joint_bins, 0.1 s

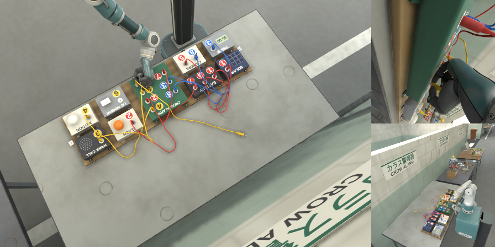R joints 42 83 -105 111 156 73 -124, 346 -527 44, 10 -92 -38, 97 18 -17, 1, tips 16 35 106, 19 57 109, 6 45 63, -11 44 56, -22 42 51. Torso joints 790. Base. Camera 869 -568 1187, -20 12 -97, 52 86 0

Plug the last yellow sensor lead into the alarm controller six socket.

128 128 128 128 128 128 128 8 128 127 128 128 129 128 128 128 128 128 128 128 128 128 128 128 128 128 128
